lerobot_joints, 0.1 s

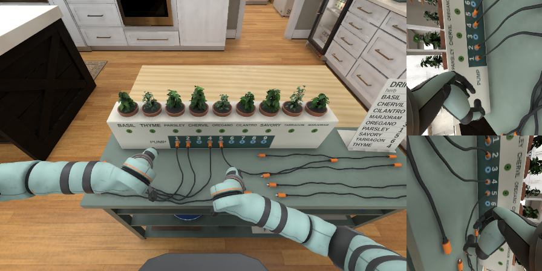R joints 28 23 -58 112 28 -131 81, 402 -135 832, 12 -61 -78, 98 21 -1, 8, tips 15 25 90, 15 54 91, 5 36 62. L joints 54 54 -77 126 43 -111 84, 444 205 897, 29 57 -77, -89 45 0, 8, tips 14 -25 90, 15 -54 91, 5 -37 62. Torso joints 286. Base. Head 0 45. Camera 116 1 1411, 65 0 -76, 0 -100 0
{"right_j1.pos": 28.0, "right_j2.pos": 23.4, "right_j3.pos": -57.8, "right_j4.pos": 112.3, "right_j5.pos": 27.9, "right_j6.pos": -130.8, "right_j7.pos": 80.7, "right_grip.pos": 10, "right_thumb_x.pos": 14.5, "right_thumb_y.pos": 24.6, "right_thumb_z.pos": 90.0, "right_index_x.pos": 14.7, "right_index_y.pos": 54.2, "right_index_z.pos": 91.3, "right_middle_x.pos": 5.4, "right_middle_y.pos": 36.2, "right_middle_z.pos": 61.8, "left_j1.pos": 54.2, "left_j2.pos": 53.9, "left_j3.pos": -76.6, "left_j4.pos": 125.9, "left_j5.pos": 43.3, "left_j6.pos": -110.8, "left_j7.pos": 83.6, "left_grip.pos": 10, "left_thumb_x.pos": 14.3, "left_thumb_y.pos": -24.9, "left_thumb_z.pos": 90.0, "left_index_x.pos": 15.0, "left_index_y.pos": -53.8, "left_index_z.pos": 91.4, "left_middle_x.pos": 5.4, "left_middle_y.pos": -36.8, "left_middle_z.pos": 61.9, "t1.pos": 286.1, "forward.pos": 0.0, "left.pos": 0.0, "turn_left.pos": 0.0, "pan.pos": 0.0, "tilt.pos": 44.6}

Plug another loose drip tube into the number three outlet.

{"right_j1.pos": 22.7, "right_j2.pos": 20.5, "right_j3.pos": -54.2, "right_j4.pos": 111.5, "right_j5.pos": 26.0, "right_j6.pos": -138.3, "right_j7.pos": 86.1, "right_grip.pos": 10, "right_thumb_x.pos": 14.4, "right_thumb_y.pos": 24.5, "right_thumb_z.pos": 90.0, "right_index_x.pos": 14.7, "right_index_y.pos": 54.2, "right_index_z.pos": 91.3, "right_middle_x.pos": 5.3, "right_middle_y.pos": 36.1, "right_middle_z.pos": 61.4, "left_j1.pos": 54.3, "left_j2.pos": 53.9, "left_j3.pos": -76.6, "left_j4.pos": 125.9, "left_j5.pos": 43.4, "left_j6.pos": -110.9, "left_j7.pos": 83.6, "left_grip.pos": 10, "left_thumb_x.pos": 14.3, "left_thumb_y.pos": -24.8, "left_thumb_z.pos": 90.0, "left_index_x.pos": 15.0, "left_index_y.pos": -53.0, "left_index_z.pos": 91.4, "left_middle_x.pos": 5.4, "left_middle_y.pos": -36.9, "left_middle_z.pos": 61.9, "t1.pos": 285.6, "forward.pos": 0.0, "left.pos": 0.0, "turn_left.pos": 0.0, "pan.pos": 0.0, "tilt.pos": 44.5}
